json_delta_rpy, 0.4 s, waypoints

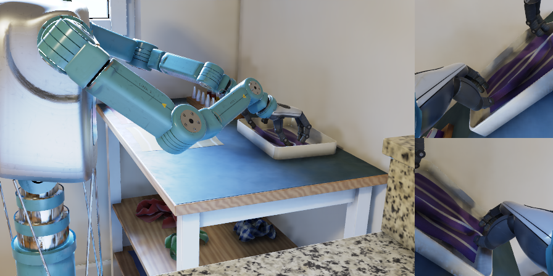R 706 -89 43, 33 2 -95, 94 2 33, 25, tips 15 27 124, 21 67 126, 4 67 125. L 678 110 44, 32 1 -95, -95 -2 -32, 25, tips 15 -27 125, 21 -67 125, 4 -67 125. Base. Camera 34 -1385 508, 29 91 -31, 96 -29 2

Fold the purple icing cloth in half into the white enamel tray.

{"right": {"position": {"x": -10.6, "y": 2.4, "z": 26.2}, "rotation": {"roll": -0.5, "pitch": 1.5, "yaw": 0.0}, "grip": 0.28, "thumb": {"thumb_x": 0.0, "thumb_y": -0.4, "thumb_z": 0.0}, "index": {"index_x": 0.0, "index_y": 1.0, "index_z": 0.0}, "middle": {"middle_x": 0.0, "middle_y": 0.4, "middle_z": 0.0}}, "left": {"position": {"x": -8.6, "y": 3.4, "z": 26.5}, "rotation": {"roll": 0.1, "pitch": 1.4, "yaw": 0.0}, "grip": 0.28, "thumb": {"thumb_x": 0.0, "thumb_y": 1.0, "thumb_z": 0.0}, "index": {"index_x": 0.0, "index_y": -1.0, "index_z": 0.0}, "middle": {"middle_x": 0.0, "middle_y": -1.0, "middle_z": 0.0}}}
